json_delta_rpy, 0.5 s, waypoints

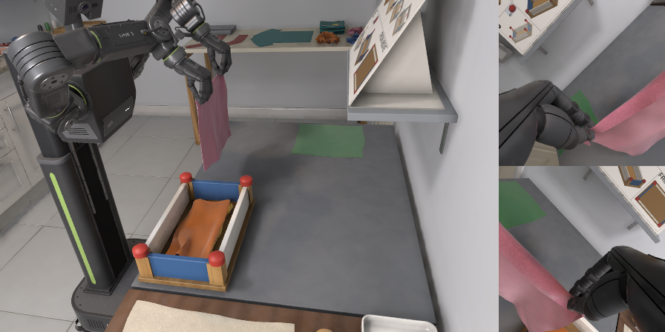R 456 -94 320, -1 0 -100, 99 11 -1, 0, tips 13 29 105, 18 40 105, 5 41 105, -10 39 102, -24 40 92. L 455 103 329, 0 -1 -100, -100 5 0, 0, tips 12 -33 105, 19 -41 105, 2 -42 105, -10 -38 102, -24 -40 92. Base. Camera 822 -1048 713, -22 83 -52, 97 21 -7

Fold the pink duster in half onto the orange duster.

{"right": {"position": {"x": -0.2, "y": -4.9, "z": -0.3}, "rotation": {"roll": 0.3, "pitch": 0.0, "yaw": 0.0}, "thumb": {"thumb_x": 3.6, "thumb_y": 30.7, "thumb_z": -15.3}, "index": {"index_x": -2.1, "index_y": -16.7, "index_z": -8.6}, "middle": {"middle_x": -1.2, "middle_y": -9.0, "middle_z": -5.0}, "ring": {"ring_x": 0.0, "ring_y": 0.2, "ring_z": 0.0}, "little": {"little_x": 0.3, "little_y": 0.7, "little_z": 0.0}}, "left": {"position": {"x": -0.2, "y": -4.5, "z": 0.6}, "rotation": {"roll": 0.4, "pitch": 0.0, "yaw": 0.0}, "thumb": {"thumb_x": 4.1, "thumb_y": -31.0, "thumb_z": -16.7}, "index": {"index_x": -3.8, "index_y": 17.0, "index_z": -8.4}, "middle": {"middle_x": 1.9, "middle_y": 8.2, "middle_z": -4.4}, "ring": {"ring_x": 0.1, "ring_y": -0.6, "ring_z": -0.5}, "little": {"little_x": 0.2, "little_y": -0.7, "little_z": 0.0}}, "base": {"forward": -14.6, "left": -120.0, "turn_left": -0.4}}
